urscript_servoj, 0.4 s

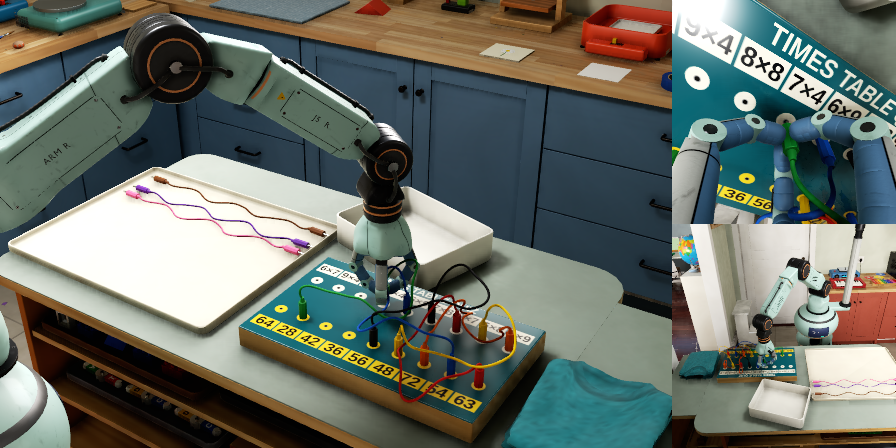R joints 35 44 76 8 52 51, 475 -347 858, 1 0 -100, 0 -100 0, 7, tips 0 -7 132, 12 7 132, -12 7 133. Torso joints 248. Base. Camera -552 -984 1669, 71 50 -49, 57 -82 -2
servoj([0.6129, 0.7732, 1.3342, 0.1313, 0.9002, 0.8826])
rq_move(242)
set_thumb([0.000, -0.007, 0.132])
set_index([0.012, 0.007, 0.132])
set_middle([-0.012, 0.007, 0.133])
set_torso([0.248])
set_base([0.000, 0.000, 0.0000])

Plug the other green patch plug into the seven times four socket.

servoj([0.6123, 0.7862, 1.3288, 0.1324, 0.8952, 0.8815])
rq_move(255)
set_thumb([0.000, 0.000, 0.127])
set_index([0.001, 0.001, 0.125])
set_middle([-0.001, 0.001, 0.125])
set_base([0.000, 0.000, 0.0001])
